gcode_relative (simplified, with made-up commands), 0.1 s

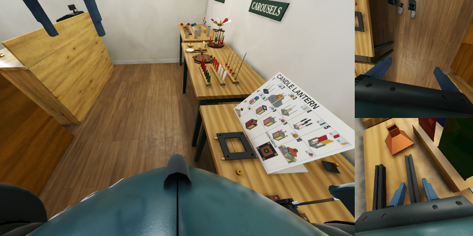R -128 -713 25, -70 10 -71, 14 99 1, 43. L 462 251 492, 0 0 -100, 0 100 0, 110. Base. Head 0 49. Camera 108 0 567, 66 0 -75, 0 -100 0

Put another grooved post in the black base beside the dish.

T1 G91 G1 X-0.1 Y0.3 Z-1.7
